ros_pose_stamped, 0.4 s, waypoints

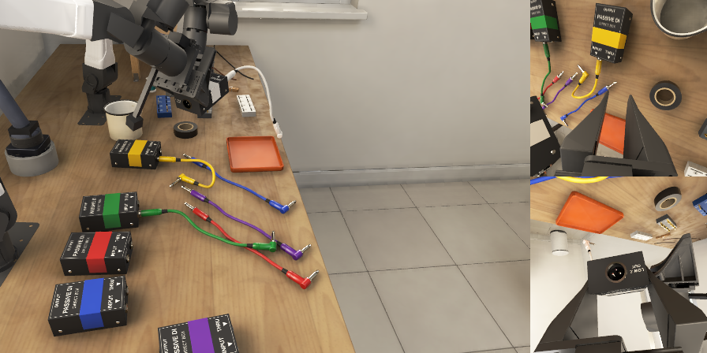R 366 -18 186, 42 68 -60, -85 53 1, 65. L 297 120 140, -9 -45 -89, 2 89 -45, 27. Camera 481 -829 548, 5 83 -56, 100 -2 5
right_pose: {position: {x: 0.3657, y: -0.0177, z: 0.1862}, orientation: {x: -0.434, y: 0.781, z: 0.222, w: 0.390}}
right_gripper: {position: 0.0648}
left_pose: {position: {x: 0.2966, y: 0.1198, z: 0.1401}, orientation: {x: -0.018, y: -0.972, z: 0.230, w: 0.042}}
left_gripper: {position: 0.0266}

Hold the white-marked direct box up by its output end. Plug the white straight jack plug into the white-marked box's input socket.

right_pose: {position: {x: 0.4470, y: 0.0160, z: 0.1772}, orientation: {x: -0.581, y: 0.688, z: 0.280, w: 0.332}}
right_gripper: {position: 0.0547}
left_pose: {position: {x: 0.2965, y: 0.1196, z: 0.1401}, orientation: {x: -0.018, y: -0.972, z: 0.230, w: 0.042}}
